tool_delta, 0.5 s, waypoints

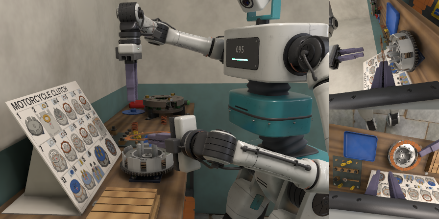R -106 156 981, 0 100 0, -11 0 -99, 26. L -36 249 821, -56 16 81, 9 99 -13, 2. Base. Camera 1196, 0 20 98, 100 2 0

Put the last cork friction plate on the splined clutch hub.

R500500500 L498536505501498499511 B500500500
